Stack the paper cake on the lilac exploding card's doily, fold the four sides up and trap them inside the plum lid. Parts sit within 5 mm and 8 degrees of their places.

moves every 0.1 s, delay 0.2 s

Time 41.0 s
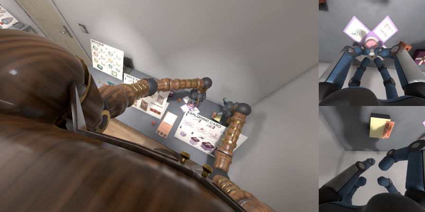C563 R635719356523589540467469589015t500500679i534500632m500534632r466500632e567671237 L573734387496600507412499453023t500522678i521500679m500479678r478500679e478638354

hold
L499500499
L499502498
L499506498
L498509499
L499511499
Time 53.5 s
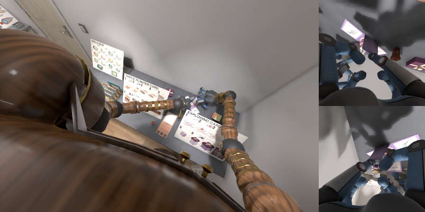C563 R587735392450577540419474447013t500502678i534500632m500534632r466500632e585655269 L559735380547578543428561467014t500499678i534500632m500465632r466500632e426659327

R490503493503499508500 L510503504504500493500
R493511497 L508509501502500496500
R496514500501500501500 L506513500
R496511499 L506510501
R495506497 L505506501
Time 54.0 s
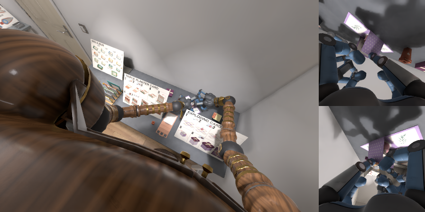C563 R582738390442569543423469445015t500500679i534500632m500534632r466500632e584656269 L565739382554570547434570472015t500500679i534500632m500465632r466500632e429662322

R496502497 L503502500
L501500499
R499500497
R501500499 L498499498
R505500501 L494500496
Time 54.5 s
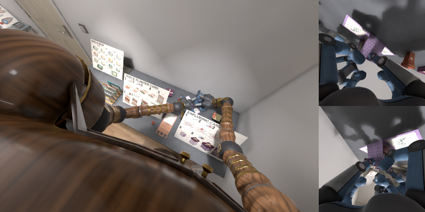C563 R581740389442569543423469445015t500500679i534500632m500534632r466500632e583656268 L566740383554570547434570472015t500500679i534500632m500465632r466500632e431663322

R510499504499500499500 L490500494499500502500
R513499507497501494500 L488499493497500506500
R514498508496501490500 L487499492495499510500e500491519
R515499508495501489500 L485499491493499511500e502490520
R516497509495501488500 L484498491493499512500
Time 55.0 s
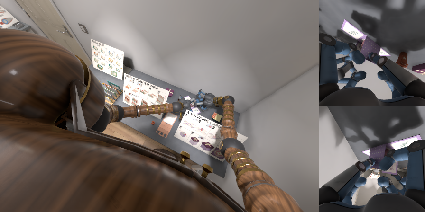C563 R586741392447575541420473447015t500500679i534500632m500534632r466500632e585653272 L560741380548576544429563469015t500500679i534500632m500465632r466500632e428661325

R514494508494501488500 L485495491493499512500
R511493506495501490500 L488494492494499510500
R506495503498501494500 L493495496496500506500
hold
hold
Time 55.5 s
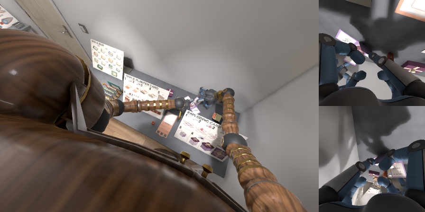C563 R594740396463586535415483450015t500500679i534500632m500534632r466500632e587650276 L553740376533587536420546462015t500500679i534500632m500465632r466500632e429657331

hold
hold
hold
R500499498
R500499497
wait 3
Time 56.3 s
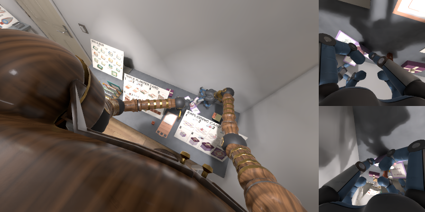C563 R594740396463586535415484450015t500500679i534500632m500534632r466500632e587650276 L553740376533588535420546462015t500500679i534500632m500465632r466500632e429657332

R503490495496507500500 L498492503502504506500
R506481490493513500500 L497484506503509513500
R507481488492516499500 L497482508503511514500
R506487488492516499500 L497486509503512513500
R505491487492516498500 L496490511504514512500
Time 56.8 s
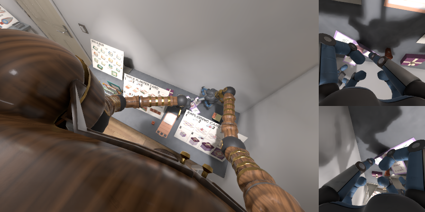C563 R596734393469589533408481466015t500500679i534500632m500534632r466500632e585654271 L552735378524590535410535472015t500500679i534500632m500465632r466500632e433653340

R504495487492516498500 L496493512504515510500
R503497487492516499500 L496496512504515508500
R503498486492516499500 L496498513505516507500
R502499486492515499500 L497499514505517506500
R501499487492515499500 L497499515504517505500e502479522
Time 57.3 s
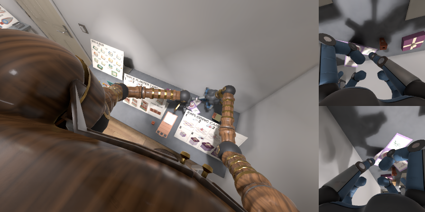C563 R599732386481594527402480499015t500500679i534500632m500534632r466500632e581658266 L550732385518591537402518502015t500500679i534500632m500465632r466500632e436643353

R500499486491516499500 L498499516503517504500
R499499486491516499500 L499499515502517503500
R498500486491515500500 L501500515502518501500
R498502484491515500500 L502501516501518500500
R497503484491515500500 L503503516500518500500
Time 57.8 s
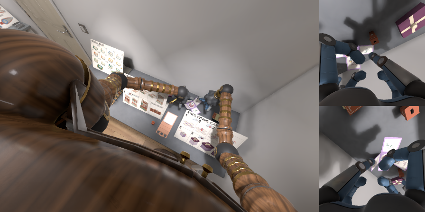C563 R599732378489598516407484532015t500500679i534500632m500534632r466500632e579659266 L549732394524590536407510536015t500500679i534500632m500465632r466500632e435632363

R494503484491515501500 L504503516499518499500
R493503484491515501500 L505504516498518499500
R492504484491515501500 L506505515497518499500
R492505485491515501500 L507506514495518499500
R491506486492515502500 L507507513494517499500
